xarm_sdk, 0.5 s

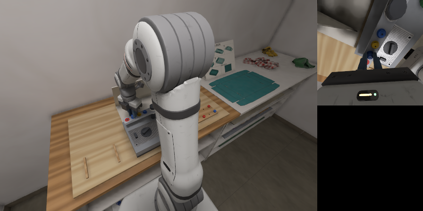R 467 10 155, 1 -1 -100, -86 -51 -1, 17. Base. Camera -4 110 660, 64 -35 -69, -48 -88 0
arm.set_servo_cartesian([466.8, 9.9, 154.7, -179.5, -0.6, -59.1])
arm.set_gripper_position(128)
base.move(0.0, 0.0, 0.0)

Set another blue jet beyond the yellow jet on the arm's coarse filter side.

arm.set_servo_cartesian([466.7, 9.7, 154.6, -179.5, -0.6, -59.1])
arm.set_gripper_position(244)
